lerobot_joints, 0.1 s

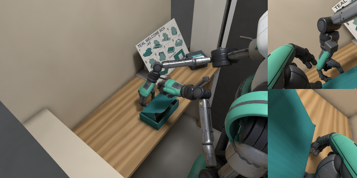R joints 51 18 -54 64 73 -62 -48, 541 -19 48, -1 -1 -100, 26 97 -1, 45, tips 15 17 124, 24 77 126, 6 77 126, -10 40 66, -21 39 60. L joints 10 16 -50 130 -31 -74 46, 423 -9 199, 50 -6 -86, -86 10 -50, 36, tips 14 -21 125, 24 -72 125, 7 -72 125, -10 -40 66, -21 -40 59. Torso joints 331. Base. Camera 108 590 910, 47 -54 -70, -82 -55 -13
{"right_j1.pos": 50.8, "right_j2.pos": 17.7, "right_j3.pos": -54.0, "right_j4.pos": 63.8, "right_j5.pos": 73.1, "right_j6.pos": -62.0, "right_j7.pos": -48.1, "right_grip.pos": 47, "right_thumb_x.pos": 15.5, "right_thumb_y.pos": 16.6, "right_thumb_z.pos": 124.3, "right_index_x.pos": 23.8, "right_index_y.pos": 76.9, "right_index_z.pos": 125.5, "right_middle_x.pos": 6.5, "right_middle_y.pos": 77.0, "right_middle_z.pos": 125.8, "right_ring_x.pos": -9.7, "right_ring_y.pos": 40.2, "right_ring_z.pos": 65.7, "right_little_x.pos": -21.3, "right_little_y.pos": 39.1, "right_little_z.pos": 59.5, "left_j1.pos": 10.0, "left_j2.pos": 15.7, "left_j3.pos": -49.7, "left_j4.pos": 129.6, "left_j5.pos": -31.3, "left_j6.pos": -73.7, "left_j7.pos": 45.7, "left_grip.pos": 38, "left_thumb_x.pos": 14.5, "left_thumb_y.pos": -21.3, "left_thumb_z.pos": 124.5, "left_index_x.pos": 24.0, "left_index_y.pos": -72.4, "left_index_z.pos": 125.4, "left_middle_x.pos": 6.6, "left_middle_y.pos": -72.5, "left_middle_z.pos": 125.1, "left_ring_x.pos": -9.7, "left_ring_y.pos": -40.2, "left_ring_z.pos": 65.8, "left_little_x.pos": -21.1, "left_little_y.pos": -39.6, "left_little_z.pos": 59.0, "t1.pos": 330.8, "forward.pos": 0.0, "left.pos": 0.0, "turn_left.pos": 0.0}

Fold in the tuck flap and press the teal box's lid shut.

{"right_j1.pos": 50.8, "right_j2.pos": 17.7, "right_j3.pos": -54.0, "right_j4.pos": 63.8, "right_j5.pos": 73.1, "right_j6.pos": -62.0, "right_j7.pos": -48.2, "right_grip.pos": 47, "right_thumb_x.pos": 15.3, "right_thumb_y.pos": 16.5, "right_thumb_z.pos": 124.2, "right_index_x.pos": 23.8, "right_index_y.pos": 77.0, "right_index_z.pos": 125.5, "right_middle_x.pos": 6.5, "right_middle_y.pos": 77.0, "right_middle_z.pos": 125.8, "right_ring_x.pos": -9.7, "right_ring_y.pos": 40.2, "right_ring_z.pos": 65.5, "right_little_x.pos": -21.2, "right_little_y.pos": 39.3, "right_little_z.pos": 59.3, "left_j1.pos": 10.0, "left_j2.pos": 15.8, "left_j3.pos": -49.5, "left_j4.pos": 129.4, "left_j5.pos": -31.1, "left_j6.pos": -73.6, "left_j7.pos": 45.7, "left_grip.pos": 38, "left_thumb_x.pos": 14.6, "left_thumb_y.pos": -21.2, "left_thumb_z.pos": 123.7, "left_index_x.pos": 24.0, "left_index_y.pos": -72.3, "left_index_z.pos": 125.3, "left_middle_x.pos": 6.7, "left_middle_y.pos": -72.5, "left_middle_z.pos": 125.1, "left_ring_x.pos": -9.7, "left_ring_y.pos": -40.5, "left_ring_z.pos": 66.0, "left_little_x.pos": -20.9, "left_little_y.pos": -39.6, "left_little_z.pos": 59.1, "t1.pos": 330.9, "forward.pos": 0.0, "left.pos": 0.0, "turn_left.pos": 0.0}
